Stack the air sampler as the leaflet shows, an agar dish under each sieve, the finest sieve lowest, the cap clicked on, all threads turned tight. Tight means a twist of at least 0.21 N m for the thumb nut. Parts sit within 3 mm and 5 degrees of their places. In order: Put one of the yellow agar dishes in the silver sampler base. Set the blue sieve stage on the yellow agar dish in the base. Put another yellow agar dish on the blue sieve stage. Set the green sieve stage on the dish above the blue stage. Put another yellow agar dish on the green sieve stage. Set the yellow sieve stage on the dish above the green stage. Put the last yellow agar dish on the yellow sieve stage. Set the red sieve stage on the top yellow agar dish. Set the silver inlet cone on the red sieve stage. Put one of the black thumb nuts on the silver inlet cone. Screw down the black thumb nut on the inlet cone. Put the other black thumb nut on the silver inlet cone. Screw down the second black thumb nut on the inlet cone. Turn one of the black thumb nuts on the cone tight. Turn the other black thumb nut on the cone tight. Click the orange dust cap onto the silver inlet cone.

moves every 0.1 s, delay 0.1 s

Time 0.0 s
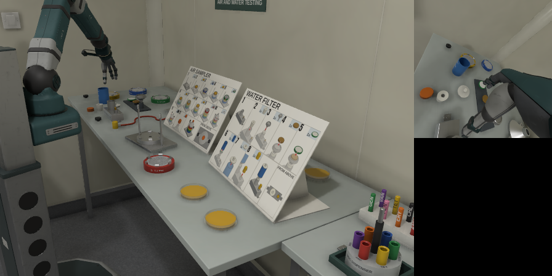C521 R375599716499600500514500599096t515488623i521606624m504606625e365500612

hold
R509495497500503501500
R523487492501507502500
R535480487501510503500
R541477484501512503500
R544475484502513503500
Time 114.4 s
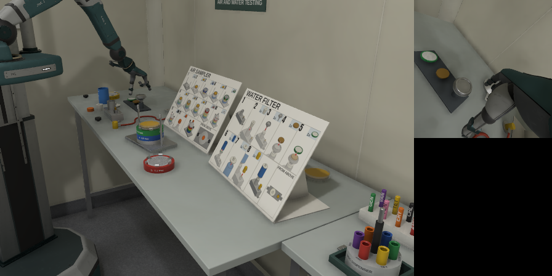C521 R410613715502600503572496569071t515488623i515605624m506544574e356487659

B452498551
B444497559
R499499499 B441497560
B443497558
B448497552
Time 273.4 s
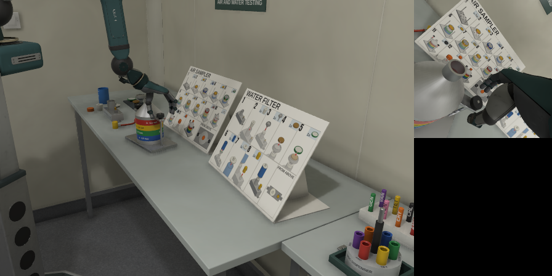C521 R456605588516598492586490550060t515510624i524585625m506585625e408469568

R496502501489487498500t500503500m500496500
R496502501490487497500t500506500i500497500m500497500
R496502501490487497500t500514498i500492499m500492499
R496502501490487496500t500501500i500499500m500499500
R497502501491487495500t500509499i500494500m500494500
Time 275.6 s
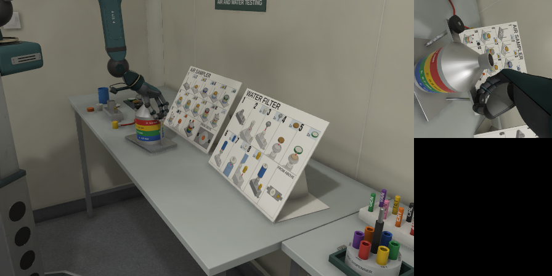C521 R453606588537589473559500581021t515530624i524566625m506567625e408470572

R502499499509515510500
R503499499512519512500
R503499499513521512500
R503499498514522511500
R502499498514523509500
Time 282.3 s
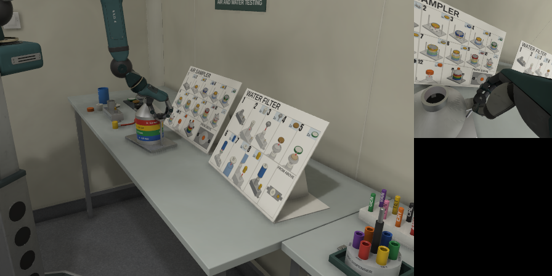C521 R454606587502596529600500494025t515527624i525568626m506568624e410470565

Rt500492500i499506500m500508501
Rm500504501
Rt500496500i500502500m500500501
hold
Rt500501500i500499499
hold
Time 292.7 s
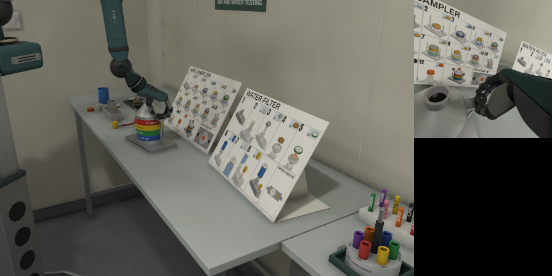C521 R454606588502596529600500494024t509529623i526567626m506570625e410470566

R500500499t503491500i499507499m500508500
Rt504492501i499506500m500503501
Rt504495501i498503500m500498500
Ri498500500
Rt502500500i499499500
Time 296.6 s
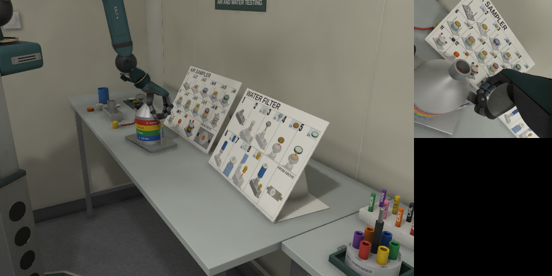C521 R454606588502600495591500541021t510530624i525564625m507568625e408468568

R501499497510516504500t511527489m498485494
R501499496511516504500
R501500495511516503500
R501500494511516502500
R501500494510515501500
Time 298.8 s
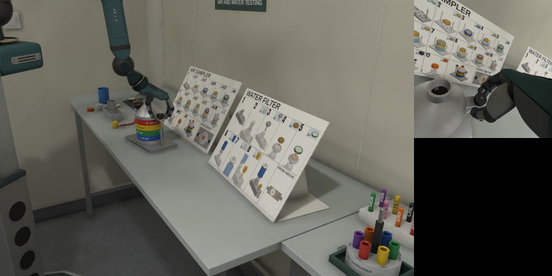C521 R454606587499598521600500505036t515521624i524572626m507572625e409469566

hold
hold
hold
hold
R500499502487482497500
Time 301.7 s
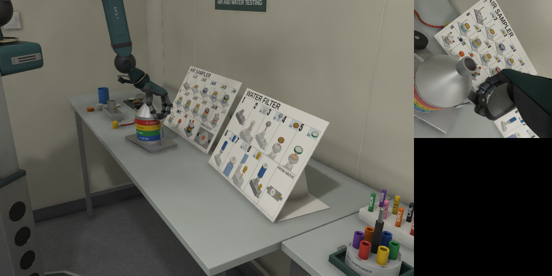C521 R453606589506599490587500549019t512531623i525562625m506568625e407468569

R503499494516525506500
R503500494517525505500t509531486i497487495m499480491
R502500493517525504500
R501500493517524503500t513531486m500479491
R501500493516522502500
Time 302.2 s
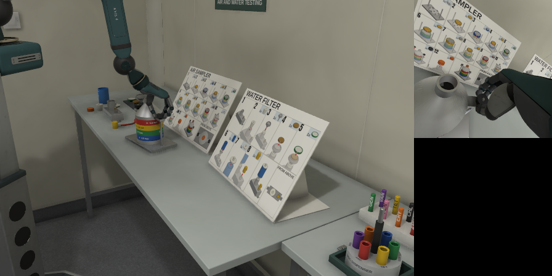C521 R453606589499598520600500507018t508532622i526561625m506569625e409469567

R500500494511514501500
R500500495504506500500t516531487i495486495
Rt517531486i495486494
hold
Rt507524491i497489496m498484494
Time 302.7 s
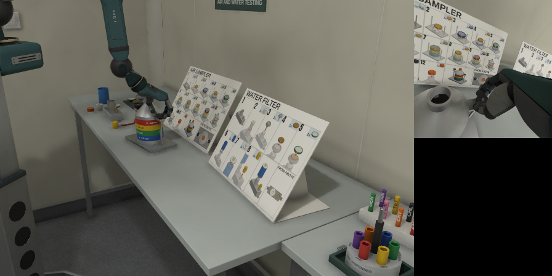C521 R454606589502596529600500495015t522534623i524560624m507568625e409470566

Rt495506499i500497500m500495499
Rt492494501i501503501m501503501
Rt491493500i501505500m501505500
Rt491493500i500506500m500506500
Rt493490500i500509500m500507500
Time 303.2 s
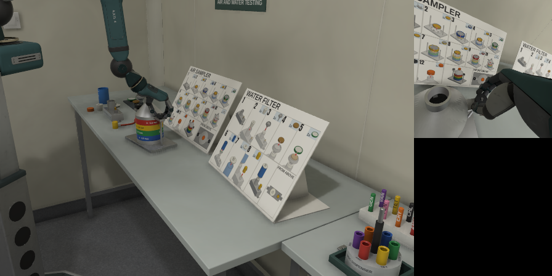C521 R454606587502596529600500494027t516527623i525567625m507572625e410470566

Rt497492501i499508500m499502500
Rt500495501i499505500m499498500
R500500501t502499501i499501500
Ri499499500
R500500499t501501500
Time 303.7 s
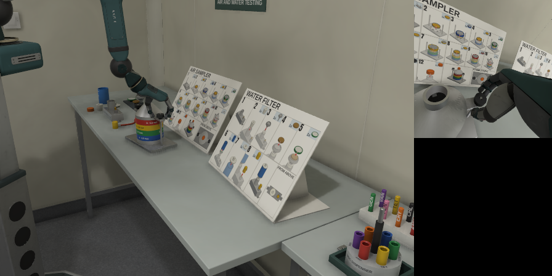C521 R454606587501596529600500494038t515520624i524573625m506573625e410470566

Ri500499500
R500500500
hold
hold
hold
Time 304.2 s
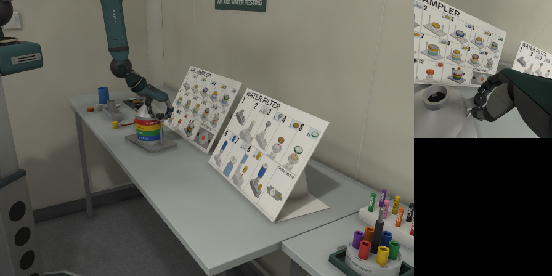C521 R454606587501596529600500495037t515521624i524572625m506573625e410470566

hold
hold
hold
R500499503486482498500
R500499505472462496500
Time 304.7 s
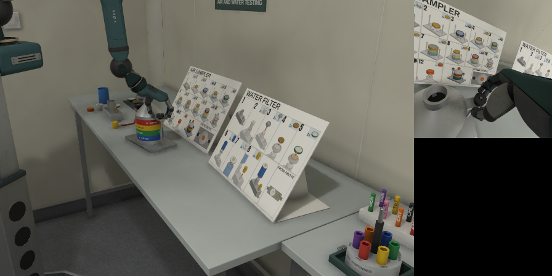C521 R454606587500598522600499504037t515521624i524572625m506573625e409469566

R499499506467453491500
R497500506468453486500
R495501504471455481500
R494502503475461479500t500505500i500495500m500495500
R497501502485477486500
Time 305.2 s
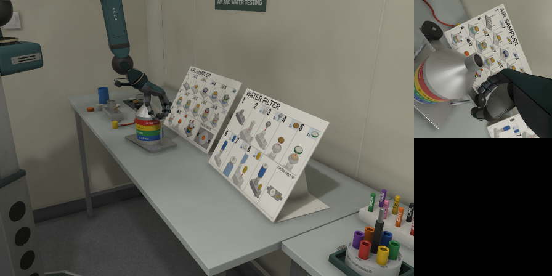C521 R453606588530592475565499576034t515522624i524571625m506572625e407469571

R499501501495492495500i500495500m500495500
R500500500499499499500t500504500i500495500m500501500
Rt500504500i500499500
Rt500504500i500501500
Rt500505499i499496499m500496499
Rt502518494i499488497m500489497
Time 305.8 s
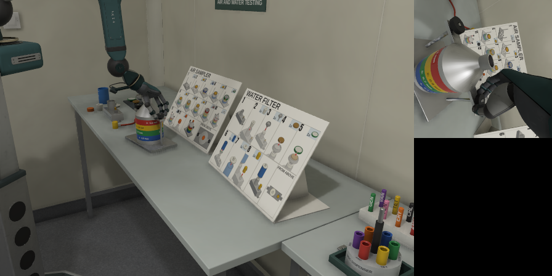C521 R453606588537589473559500581026t515528625i524568626m506570625e408470572

Rt503530488i498482495m499484494
Rt504533485i498481493m499484493
R500501500500500500500t504534485i497482494m499484493
hold
R500501500500501501500
R501500499504507506500
R503499499509514510500
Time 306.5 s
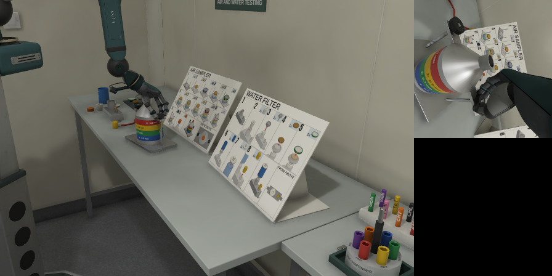C521 R453606588535590474560500580021t514530624i523565625m506567625e407470571

R503499498512519512500
R503499498513521512500
R504499497513522511500
R504499496514523510500t511534485
R503499496515525508500
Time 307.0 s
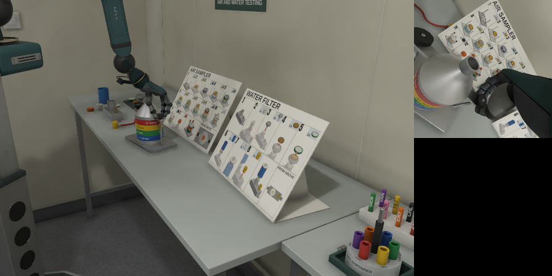C521 R453606588508599487585500553020t508531623i524563625m506568624e407468569

R503499495516526507500
R503499493516525505500t513533485m499482493
R502500492517525504500
R501500492517525502500
R501501491516522501500t504530486
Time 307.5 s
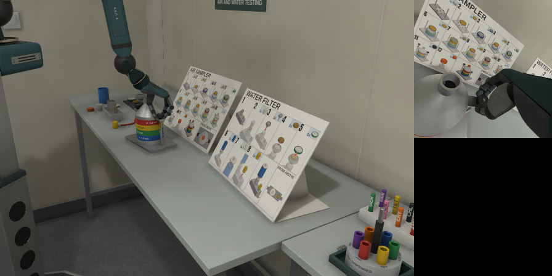C521 R453606590498599517599500511015t517534623i524558624m506569625e409469567

R500501490510514501500t498525488i498489496m499480494
R497501491504506501500t496516492
Ri499489496
Rt495515492i498489495m499483493
R495502494t495515492i498488495
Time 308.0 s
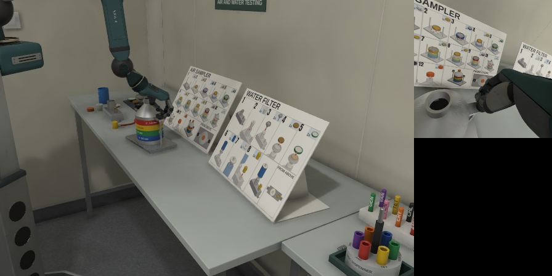C521 R455605589503595530600499494000t525550618i523554623m506562624e410470566

Rt496514493
R494502495t494503499i499496498m500492497
Rt490482506i501510501m501506500
Rt489466507i501516501m501516501
Rt488462507i501517501m501517501
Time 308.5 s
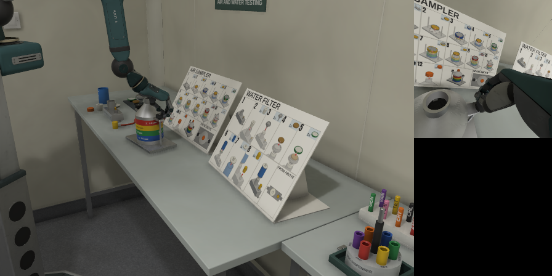C521 R455606588503595530600499494000t526550617i523562625m506564624e410470566

Rt485458506i500513501m500511501
Rt484463502m500503500
Rt495490500i500503500
Rt502505500
Rt504510500
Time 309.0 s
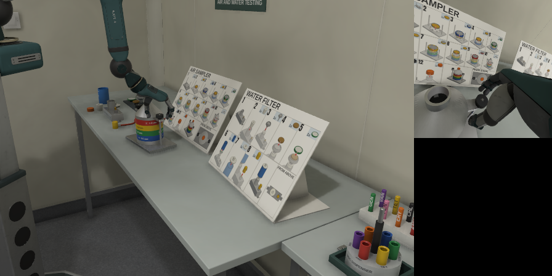C521 R454606587502596529600500494056t511506624i524578626m506578625e410470566

Rt503507500
hold
hold
Rt500501500
hold
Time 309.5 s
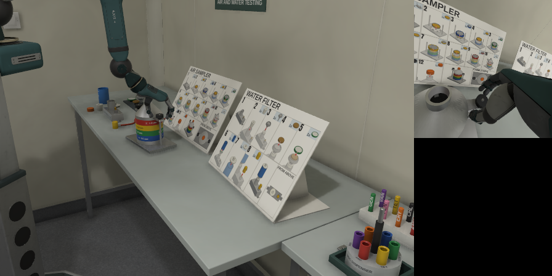C521 R454606587502596529600500494048t515515624i524578626m506578625e410470566

hold
hold
hold
hold
hold
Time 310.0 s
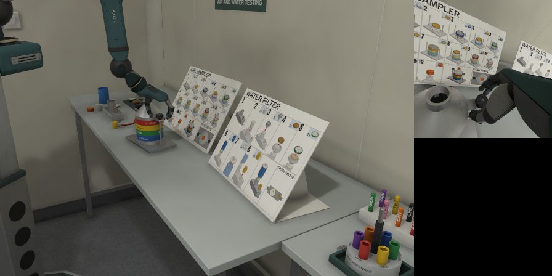C521 R454606587502596529600500494047t515516624i524578626m506578625e410470566

hold
hold
hold
hold
hold
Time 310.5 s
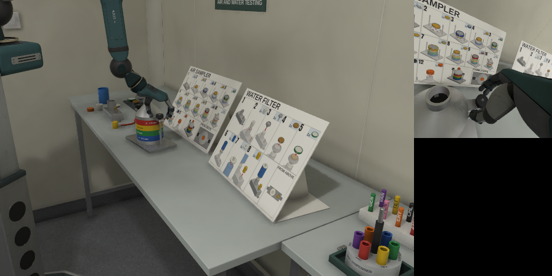C521 R454606587502596529600500494047t515516624i524578626m506578625e410470566

hold
R500500499489487499500t500505500i500494499m500495500
R500500498479473498500
R499499500475466496500i500496500
R498499503475464493500t500503500m500499500
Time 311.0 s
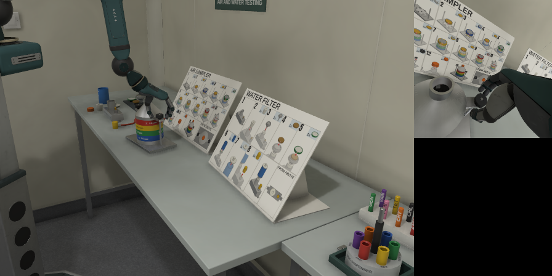C521 R453606586499600510598499519039t515519624i524573625m506574625e408468566

R498500504476464490500t501510499i499496500m500496499
R497501503479467488500t500502500i500499500m500499500
R497501502487479492500t501509498i500494499m500494499
Rt500502501i500496500m500496501
Ri500501500
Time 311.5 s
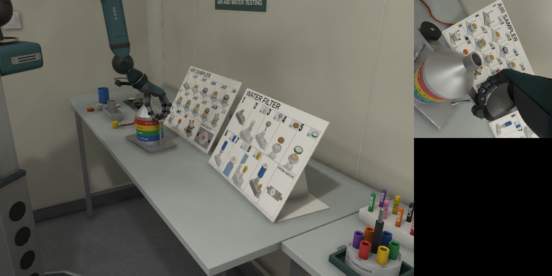C521 R453606586518596479575500566027t516528623i524569625m506569624e408468569

Rt499500500i500499500m500499500
Rt501511497i499494499m500495498
R500500500t502521493i499488497m500490496
Rt501515495i499491498m500492497
Rt502516495i499490498m500491497
Rt502517495
R500499500501501500500i499490498m499490497
R501499499504506502500t502518494
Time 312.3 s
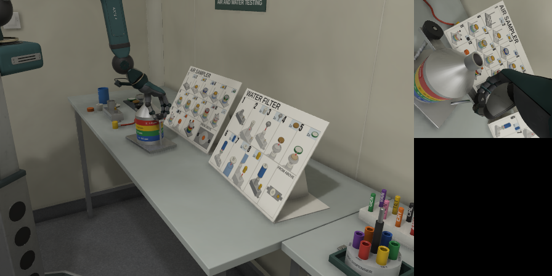C521 R453606586518596479576500565023t515530624i524567625m507567625e408468569

R501499499507511505500t502519494i498490497
R502499498508514506500t503521493i498489497m500490496
R502499498509515506500t505523491i498488496m500488495
R501499498509516506500t506526491i498487496m500487495
R501499497510516505500i498488496
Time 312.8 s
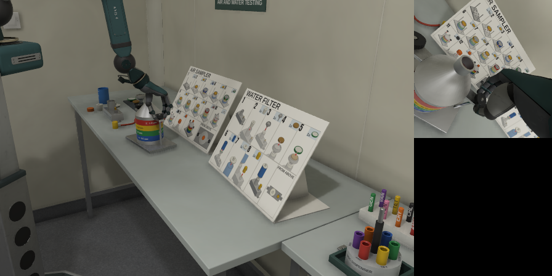C521 R453606587506599490588500548022t513530624i524566625m506567625e408468568

R501500497510516504500
R501500496510516504500
R501500496510516503500
R501500496511516502500
R501500496511516502500t510525491
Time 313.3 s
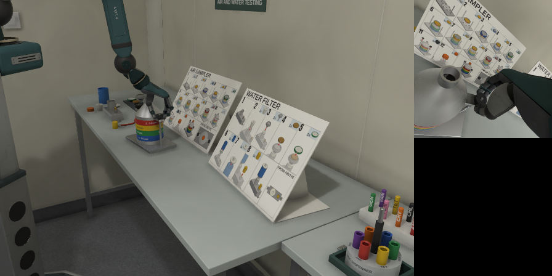C521 R453606586498600509598500521021t511531623i525565625m507567625e409468566

R500500496510515502500
R500500497507509501500t512525491
hold
Rt514525490
R501500497500501500500
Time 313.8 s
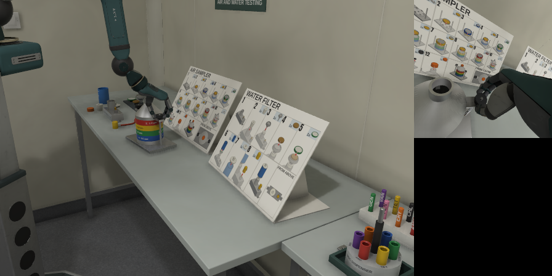C521 R453606586499598520600500505021t510531623i525565625m507568625e409469566

Rt511519494i498491497m499489496
Rt504506499i499497499m499496499
Rt499499500i500501500m500501500
Rt500497500i500503500m500503500
Rt500495500i500505500m500505500
Rt503492500i499506500m500506500
Rt504493501m500502500
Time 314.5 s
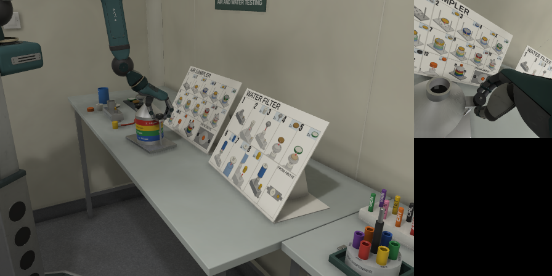C521 R454606586499598521600500504032t510525623i525571625m507573625e409469565

Rt504496501i499502500
hold
Rt502500500
hold
hold
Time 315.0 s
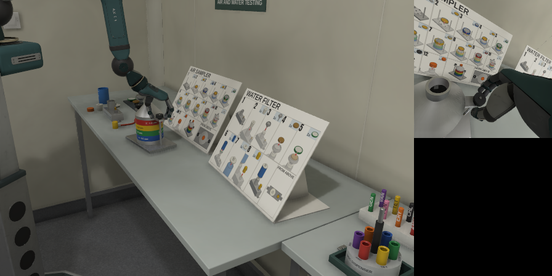C521 R454606586499598521600500504037t515521624i524573625m507573625e409469565

hold
hold
hold
hold
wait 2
R500500502491488498500
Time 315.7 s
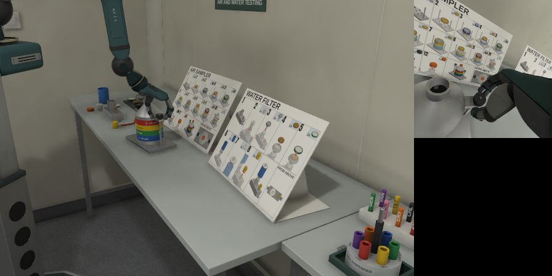C521 R454606586499598521600500504037t515521624i524573625m507573625e409469565

R500499503482475497500
R499499504479469495500
R498500504479469493500
R497501503481469490500
R497501503483472489500t500504500i500496500m500495500
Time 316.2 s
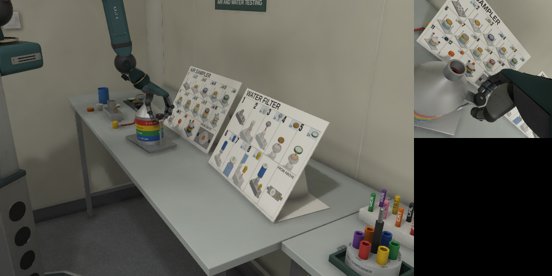C521 R453606586506599489588500548037t515521624i524573625m507573625e408468568

R498500502489483493500
R499500501496494497500t500504500i500496500m500495500
Rt500504500i500496500m500495500
R500500500500500500500i499500500m499500500
Rt500504500
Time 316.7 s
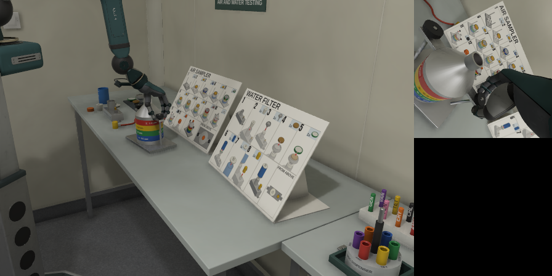C521 R453606586519596479575500566027t515526624i524569625m507568626e408468569

Rt500504500m500501500
Rt500504500
Rt500504499i500497500m500497499
Rt501514496i499492498m500491497
Rt503524491i499487497m499487495
Rt503526490i499486496m499487495
Rt503526490m499486495
Ri498486496
R500499500501501501500
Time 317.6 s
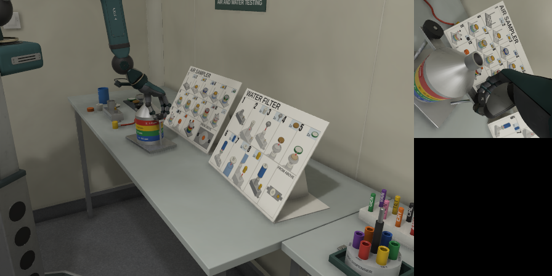C521 R453606586518596479575500566021t515531624i525567625m506567625e408468569

R501499499504506503500t504526490m500487495
R501499499507511505500
R502499498509514506500
R502499498509515506500
R501499498510516506500
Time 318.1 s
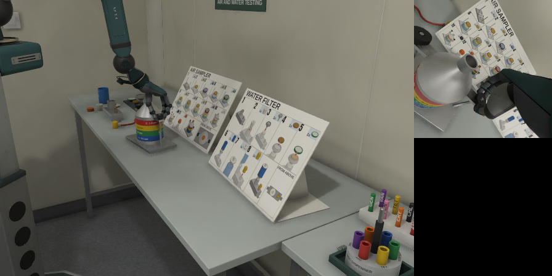C521 R453606586508599487585500553021t512530624i524566625m506567625e408468568

R501499498510516505500t508527490i498488497
R501499498510516504500
R501499497510516504500t511527490
R501499497511516503500
R501500497511516502500t513527489i497489496
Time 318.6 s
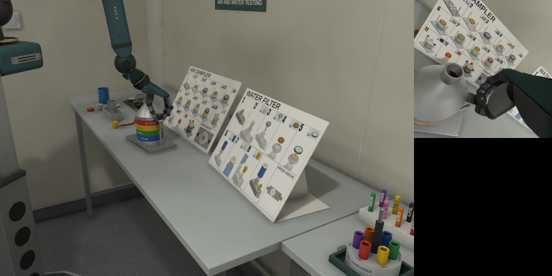C521 R453606586499600505597500526020t510531624i525565625m506567625e408468566

R501500496511516502500
R501500496510514502500
R501500497506509501500
R501500497503504500500t514527489i497489496m499485494
hold
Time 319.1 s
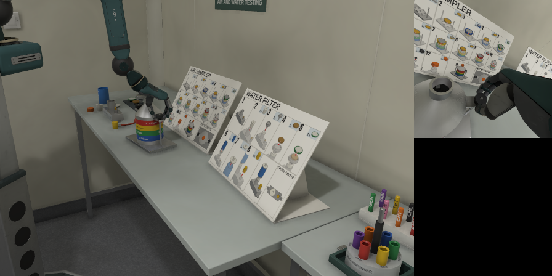C521 R453606586499598520600500505020t510531623i525565625m507567625e409469565

hold
Rt512520493i497491497m499489496
Rt504507498i499497499m500496499
Rt500499500i500501500m500501500
Rt500497500i500503500m500503500
Rt501496500i500505500m500505500
R500500499t503492500i499507500m500506500
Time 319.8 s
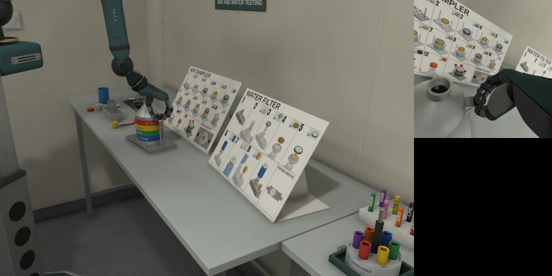C521 R454606586499598521600500504027t510527623i525569625m506571625e409469565

Rt504493501i499505500m500502500
Rt504496501i499501500
hold
hold
Rt501500500
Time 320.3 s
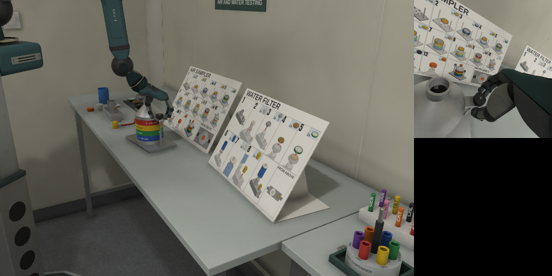C521 R454606586499598521600500504037t514521624i524572625m506573625e409469565

hold
hold
hold
hold
hold
hold
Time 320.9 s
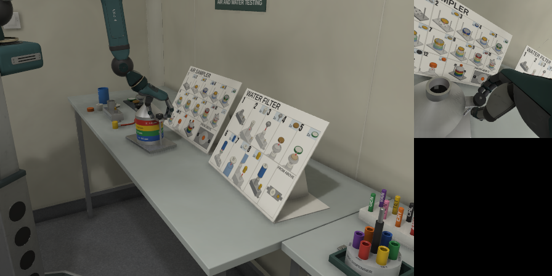C521 R454606586499598521600500504036t515521624i524572625m506573625e409469565

hold
hold
hold
hold
hold
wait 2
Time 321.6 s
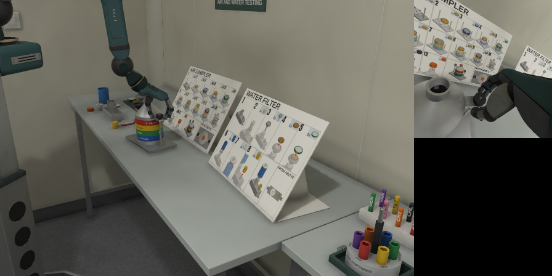C521 R454606586499598521600500504036t515521624i524572625m506573625e409469565

hold
hold
hold
R501482502499499500500
R503467507499497500500t500498500i500502500m500502500
R508468522497491499500
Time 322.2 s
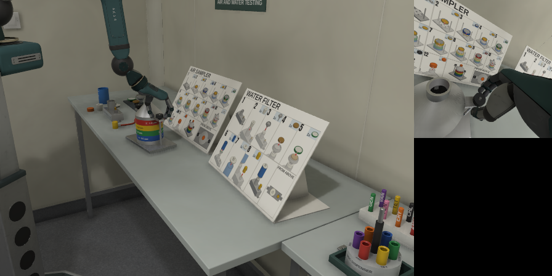C521 R454601586499598520600500505036t515521624i524572625m506573625e406463565

R514479538494485499500t500496500i500504500m500504500
R516490548493482498500
R511498550493482498500t500496500i500504500m500504500
R498501547494482497500
R485501543494482497500t501496500i500504500m500503500
